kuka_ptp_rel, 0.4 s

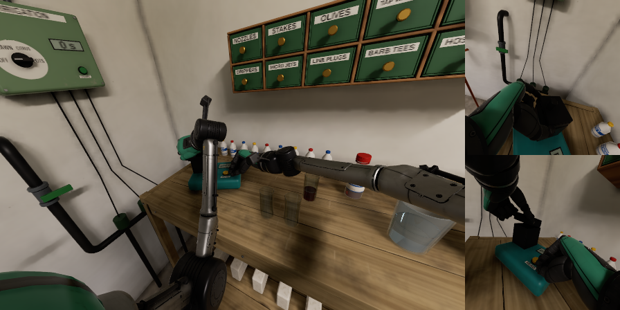R joints 112 -14 -121 47 -162 -19 -55, 577 314 64, -12 63 -77, 59 67 46, 0, tips 15 41 124, 21 51 126, 4 49 125, -12 53 121, -28 52 109. L joints 51 1 11 111 -54 -100 88, 557 448 147, 69 33 -65, 44 -90 1, 41, tips 16 -9 124, 15 -87 126, 6 -45 63, -10 -42 56, -22 -42 51. Torso joints 175. Head 30 16. Camera 175 45 369, 75 49 -44, 50 -86 -11

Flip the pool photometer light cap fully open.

R: GRIP(0.5)
L: PTP_REL {A1 7.66, A2 1.31, A3 0.06, A4 -5.73, A5 -0.39, A6 -0.93, A7 -1.86}
L: GRIP(26.0)
L: SET_ring({ring_x -0.9, ring_y -1.1, ring_z -1.1})
